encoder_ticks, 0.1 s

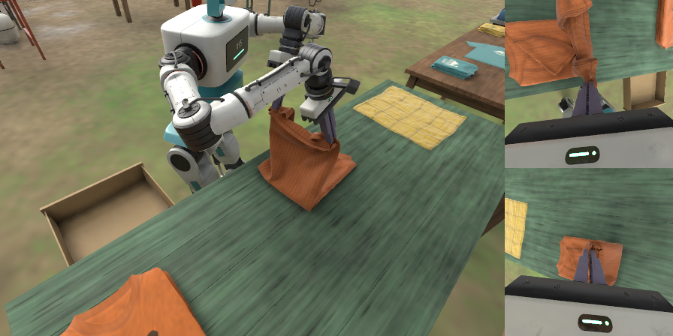R joints 96 54 -76 105 91 -85 -102, 523 -210 1065, 34 22 -91, -38 -86 -35, 5. L joints 95 7 -71 103 99 -89 72, 329 -106 1066, -3 -31 -95, -43 -85 29, 3. Torso joints 359. Base. Camera 490 -877 1544, -20 68 -71, 94 33 4
3137,2666,1187,3242,3081,1086,885,5,3131,2126,1236,3217,3174,1033,2870,3,359,0,0,2048

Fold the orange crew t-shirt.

3135,2703,1194,3266,3082,1081,893,7,3133,2101,1233,3202,3169,1036,2856,0,359,0,0,2068
